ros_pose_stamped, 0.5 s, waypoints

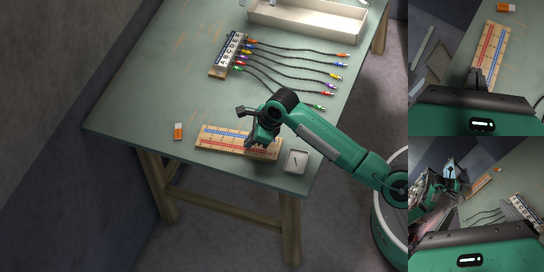R 596 -328 268, 45 71 -54, 59 -69 -42, 110. L 729 3 57, 47 -18 -87, -35 -94 0, 3. Camera 893 1132 1649, -2 -60 -80, -97 22 -14
right_pose: {position: {x: 0.5963, y: -0.3283, z: 0.2677}, orientation: {x: -0.853, y: -0.211, z: -0.345, w: 0.331}}
right_gripper: {position: 0.1100}
left_pose: {position: {x: 0.7292, y: 0.0025, z: 0.0574}, orientation: {x: 0.951, y: -0.170, z: 0.255, w: 0.047}}
left_gripper: {position: 0.0029}

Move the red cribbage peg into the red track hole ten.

right_pose: {position: {x: 0.5962, y: -0.3280, z: 0.2679}, orientation: {x: -0.853, y: -0.211, z: -0.345, w: 0.330}}
left_pose: {position: {x: 0.7386, y: -0.0034, z: 0.0522}, orientation: {x: 0.950, y: -0.170, z: 0.257, w: 0.047}}
left_gripper: {position: 0.0000}
